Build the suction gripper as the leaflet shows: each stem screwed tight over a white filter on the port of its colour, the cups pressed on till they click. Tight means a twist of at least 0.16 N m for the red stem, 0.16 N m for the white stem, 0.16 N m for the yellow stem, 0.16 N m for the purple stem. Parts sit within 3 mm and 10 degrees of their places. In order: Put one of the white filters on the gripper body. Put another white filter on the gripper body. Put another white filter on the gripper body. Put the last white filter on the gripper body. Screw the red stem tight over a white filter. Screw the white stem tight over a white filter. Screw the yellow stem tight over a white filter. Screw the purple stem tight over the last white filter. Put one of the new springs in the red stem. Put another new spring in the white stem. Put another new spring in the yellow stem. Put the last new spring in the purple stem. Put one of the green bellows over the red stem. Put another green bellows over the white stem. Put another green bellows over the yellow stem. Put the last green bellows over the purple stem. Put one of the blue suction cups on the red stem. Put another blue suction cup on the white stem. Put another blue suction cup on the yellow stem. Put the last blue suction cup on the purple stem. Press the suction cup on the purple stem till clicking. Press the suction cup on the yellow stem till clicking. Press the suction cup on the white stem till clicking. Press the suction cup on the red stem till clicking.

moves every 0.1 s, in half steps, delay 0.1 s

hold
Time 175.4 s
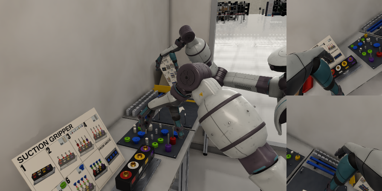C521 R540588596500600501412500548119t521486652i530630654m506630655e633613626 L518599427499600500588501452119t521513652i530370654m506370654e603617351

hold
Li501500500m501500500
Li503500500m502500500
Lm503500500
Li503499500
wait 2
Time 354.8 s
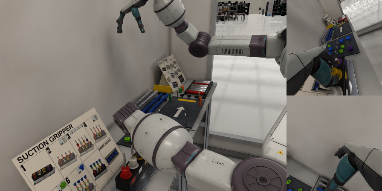C521 R486521558500600501409500540119t521486652i530630654m506630655e586546576 L494637449500600501502501400025t522465653i533418654m508420654e564589338

L500500500499424502500i500497500e529490468
L500500500501422503500
L500498500501422503500i500499500
L499500502499424502500i500502500
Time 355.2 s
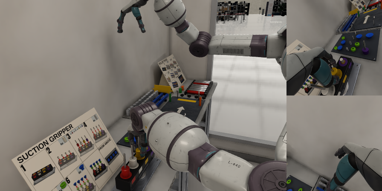C521 R486521558500600501409500541119t521486652i530630654m506630655e586546576 L494637449501600500558500419029t523466653i533415654m508418654e570587332

L499500502499418502500
L499498502498410504500t500501500i500503500m500499500
L501498503498402504500
L498498504496394503500
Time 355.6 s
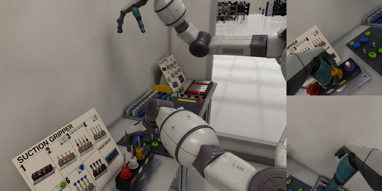C521 R486521557500600501409500541119t521486652i530630654m506630655e586546576 L494637449501600500591499458028t523466653i534417654m508418654e571594335

L498498504496400503500t499498500i500498500m501503500
L498496504496420503500t499496500m501504500
L499496502495448502500t499501500m501504500
L499498502495472502500t500501500m500505500
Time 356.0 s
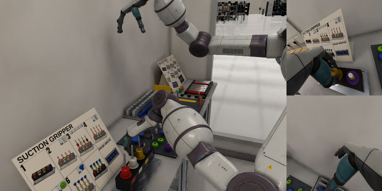C521 R486521558500600501409500541119t521486652i530630654m506630655e586546576 L494637449501600501596499529028t521466653i534416654m509420654e566611355

L497498501496496503500t501496499i500501500m500501499
L498500499499522502500t502484497i499506499m500506498
L501500498500552500500t502481496i499507499m500506497
L499500497500584500500t501485496i499505499e520434410
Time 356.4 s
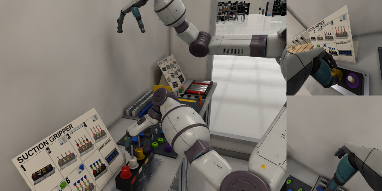C521 R486521558500600501409500540119t521486652i530630654m506630655e586546576 L494637450500600500596500529026t522465653i533417654m509421654e566611355

L496500498502602501500t500484496i500505499m499508497
L497500496504606500500t501481494i499506498m499509496
L498500499507602499500t501478493i499508498m499511496e512408426
L498500499507590499500t501475492i499510497m500512495
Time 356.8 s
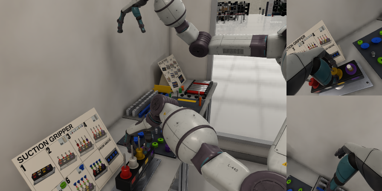C521 R486521557500600501409500540119t521486652i530630654m506630655e586546576 L494637449500600498589499455022t522463653i533418654m508421654e570591334

L498498499504580500500t501474491i499511497m500513495
L498498499504576500500
L499498502505574498500
L499498502504574497500
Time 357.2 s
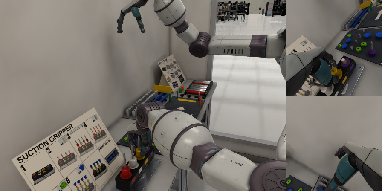C521 R486521558500600501409500541119t521486652i530630654m506630655e586546576 L494637449499600499555500416022t522462653i534419654m509421654e569585331

L499498502503574499500t501483495i499507498m500509497
L501500503501572498500t500496499i500502499m500502499
L502498501501554498500t501500500i500499500m500499500
L502498501501508498500t500501500
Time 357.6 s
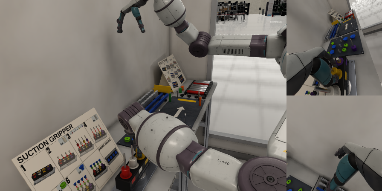C521 R486521557500600501409500541119t521486652i530630654m506630655e586546576 L494637449499600500504500400023t521463653i534418654m509421654e564587337

L502500501498462499500i500498500m500499500
L503500499498434499500t500500499m500499500
L503498499500424500500m500499500e534498468
L502500501499420502500e537522478
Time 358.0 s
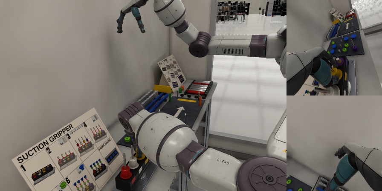C521 R486521557500600501409500540119t521486652i530630654m506630655e586546576 L494637449500600500527500404027t521465653i534417654m509418655e567586334

L500500500499418502500t501500500i500501500m500500499
L498500499499420502500i500502500
L498498499498418504500m500501499
L499498502498410504500i500502500m500501500
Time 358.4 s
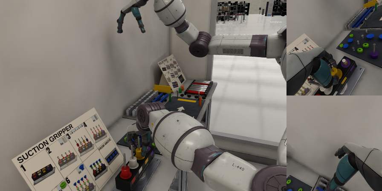C521 R486521558500600501409500541119t521486652i530630654m506630655e586546576 L494637449501600500570499428027t522465652i534417654m509418654e571590333

L501498503498404504500
L499498502498396504500i499502500
L498498504496394503500t499500501i500498501
L498496504496410503500t499502501m500504501
